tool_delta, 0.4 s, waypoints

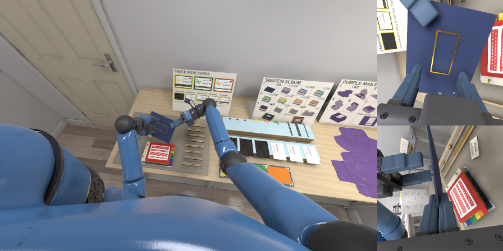R -86 645 414, -86 44 -27, 26 82 51, 6. L -187 640 412, 27 82 51, -38 58 -73, 62. Base. Head 11 57. Camera 843, 0 84 54, 100 0 0

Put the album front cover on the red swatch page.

R500500499500500500494 L500501518 B500500500 E500500
